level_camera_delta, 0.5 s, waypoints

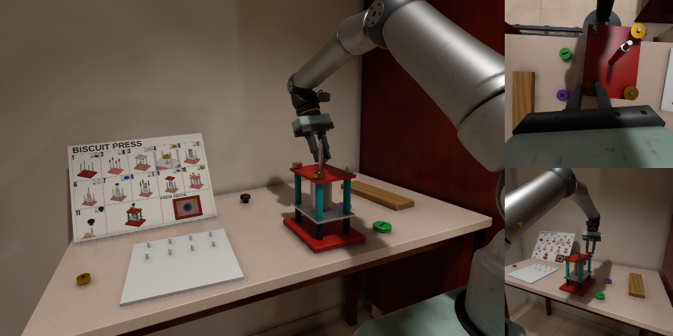R 189 185 818, 20 91 -37, -88 0 -48, 25. Base. Camera 387, -1 24 97, 100 6 0

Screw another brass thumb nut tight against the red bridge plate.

R500501499501496501515 B500500500
